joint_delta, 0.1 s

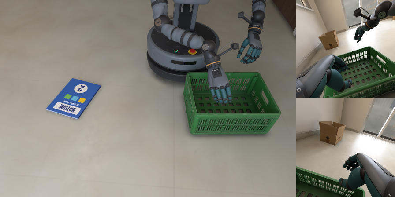R joints 44 -8 -57 61 4 -47 69, 548 160 275, 14 42 -90, 99 1 16, 36, tips 15 22 124, 21 72 126, 4 73 126, -12 73 122, -27 75 109. L joints -67 41 28 131 51 -19 21, 273 277 276, 24 -36 -90, -97 -17 -19, 36, tips 15 -22 124, 21 -72 125, 4 -73 125, -12 -73 122, -27 -75 109. Torso joints 175. Camera 1215 -133 954, -68 -4 -74, -8 100 1

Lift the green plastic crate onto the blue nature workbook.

R547469449424516536553501t500499501i500500500m500500500r500500500l500500500 L498442535476730487259501t500500500i500501500m500501500r500500500l500500500
